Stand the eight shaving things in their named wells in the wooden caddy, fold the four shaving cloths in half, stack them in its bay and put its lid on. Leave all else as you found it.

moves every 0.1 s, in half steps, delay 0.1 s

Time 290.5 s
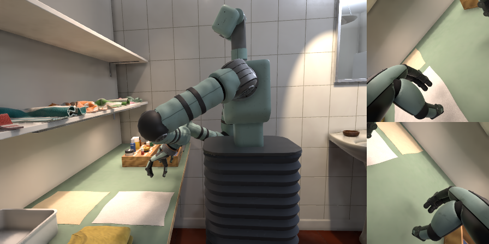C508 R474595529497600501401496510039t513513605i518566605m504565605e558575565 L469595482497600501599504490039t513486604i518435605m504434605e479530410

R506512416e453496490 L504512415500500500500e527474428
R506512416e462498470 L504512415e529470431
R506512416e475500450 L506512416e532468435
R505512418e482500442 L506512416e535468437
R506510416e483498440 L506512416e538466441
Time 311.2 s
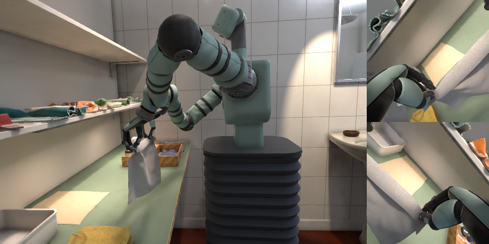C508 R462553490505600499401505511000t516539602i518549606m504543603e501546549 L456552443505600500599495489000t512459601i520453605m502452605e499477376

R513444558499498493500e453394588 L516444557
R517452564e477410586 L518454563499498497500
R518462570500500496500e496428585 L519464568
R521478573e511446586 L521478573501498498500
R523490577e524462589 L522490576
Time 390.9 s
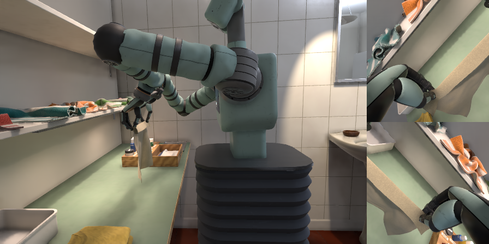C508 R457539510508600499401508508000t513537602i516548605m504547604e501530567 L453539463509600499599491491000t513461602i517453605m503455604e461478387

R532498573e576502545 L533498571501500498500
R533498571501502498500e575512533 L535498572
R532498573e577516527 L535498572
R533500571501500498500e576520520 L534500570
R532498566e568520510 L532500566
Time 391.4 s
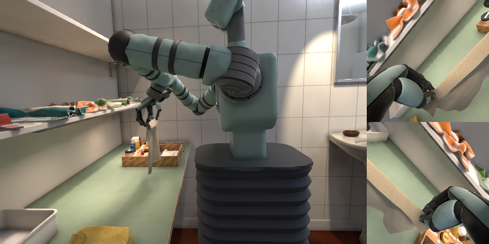C508 R466539531509600498401509509000t513537602i516548605m504547604e522531579 L462539484510599499599490491000t513461602i517453605m503455604e462476410

R529496560e560522504 L529498560
R523498549e547516501 L524498548
R518498538e535514499 L518498538
R514498524502500497500e522508498 L514498524501500498500
R508498514e512504500 L509498512
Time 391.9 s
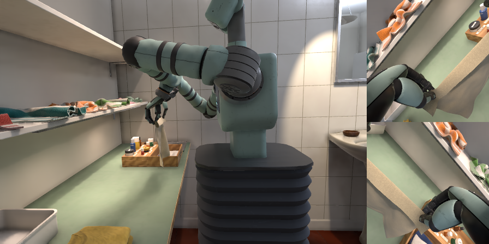C508 R472539546510600498401510509000t513537602i516548605m504547604e538536581 L468539499510599499599490491000t513461602i517453605m503455604e467476426

R504498505 L504498505
hold
R503496499
hold
hold
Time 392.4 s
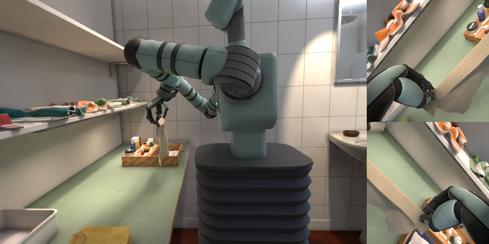C508 R473540547511599499401511509000t513537602i516548605m504547604e540536581 L468539500511599499599489491000t513461602i517453605m503455604e468477428

B500499500
B500493500
B500484500
B500475500
R501500510499500502500 B500465499
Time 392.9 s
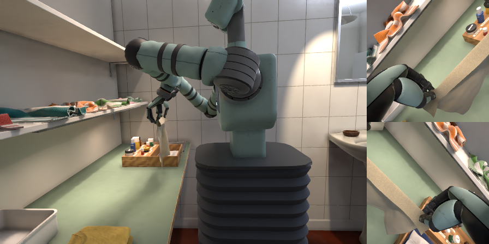C508 R473539551511599499401511509000t513537602i516548605m504547604e540536584 L469539504511599500599489491000t513461602i517453605m503455604e468477432

B499457499
R504500509 B499450499
B500445499
B500441499
B499438499
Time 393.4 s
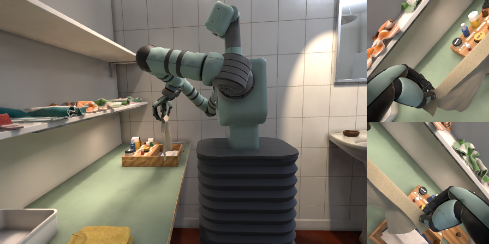C508 R476540579510599499401510509000t513537602i516548605m504547604e543537608 L472539532511599499599489491000t513461602i517453605m503455604e471477456

B499437499
B500439499
B500441499
B499445499
B499451499
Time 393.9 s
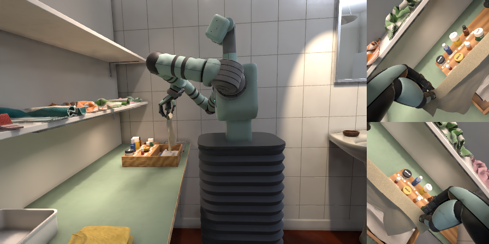C508 R480540614510599499401510509000t513537602i516548605m504547604e547537643 L476539567511599499599489491000t513461602i517453605m503455604e474477491

B500458499
B500466500
B500476500
B500485500
hold
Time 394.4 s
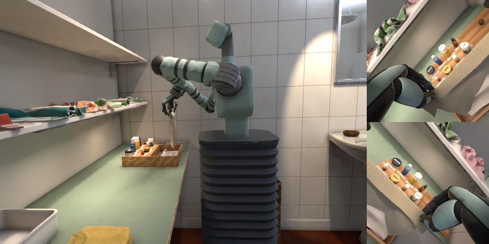C508 R482540633510599499401510510000t513537602i516548605m504547604e549536664 L478539586511599498599489490000t513461602i517453605m503455604e476477511

hold
hold
hold
hold
R503498504
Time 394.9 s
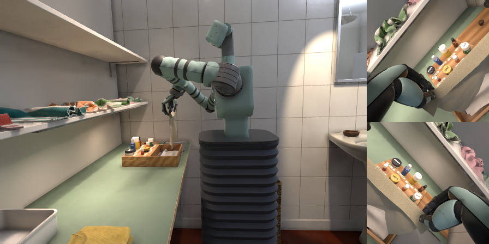C508 R482539632510599499401510510000t513537602i516548605m504547604e550536665 L478539585511599499599489490000t513461602i517453605m503455604e476477513

hold
hold
hold
hold
hold
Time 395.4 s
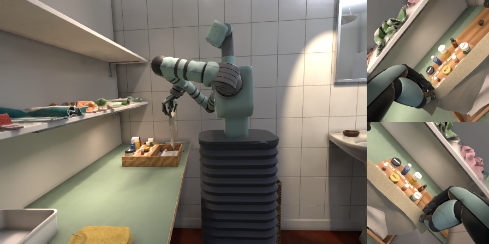C508 R482539633510599499401510510000t513537602i516548605m504547604e550536665 L478539586511599499599489490000t513461602i517453605m503455604e476477513

hold
hold
hold
hold
hold
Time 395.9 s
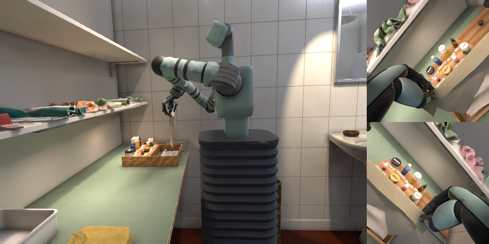C508 R482539633510599499401510510000t513537602i516548605m504547604e550536665 L478539586511599499599489490000t513461602i517453605m503455604e476477513

hold
hold
hold
hold
hold
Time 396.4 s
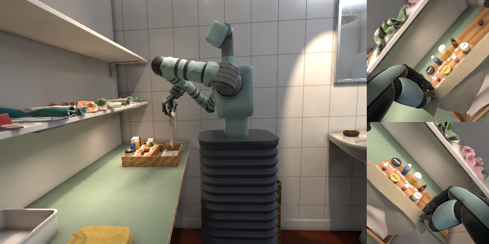C508 R482539633510599499401510510000t513537602i516548605m504547604e550536665 L478539586511599499599489490000t513461602i517453605m503455604e476477513

hold
hold
hold
hold
hold
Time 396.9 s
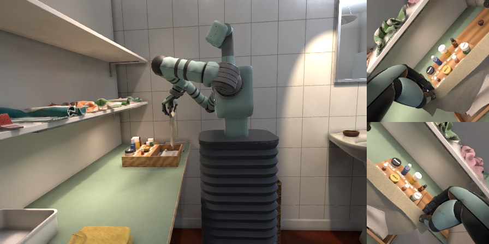C508 R482539633510599499401510510000t513537602i516548605m504547604e550536665 L478539586511599499599489490000t513461602i517453605m503455604e476477513

hold
hold
hold
hold
hold
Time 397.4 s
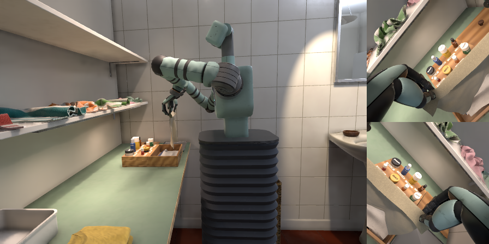C508 R482539633510599499401510510000t513537602i516548605m504547604e550536665 L478539586511599499599489490000t513461602i517453605m503455604e476477513

hold
hold
hold
hold
hold
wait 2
